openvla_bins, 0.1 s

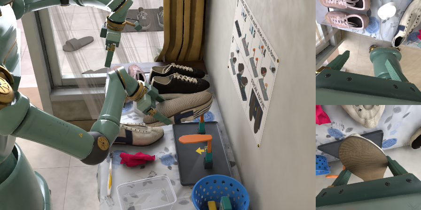R 28 24 1373, 72 50 47, -7 -63 78, 94. L -184 -185 1451, -26 76 60, 7 63 -77, 104. Base. Camera 1028, 0 -77 -63

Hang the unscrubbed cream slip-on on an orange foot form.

133 126 127 127 118 140 193 128 128 128 128 128 128 242 128 128 128
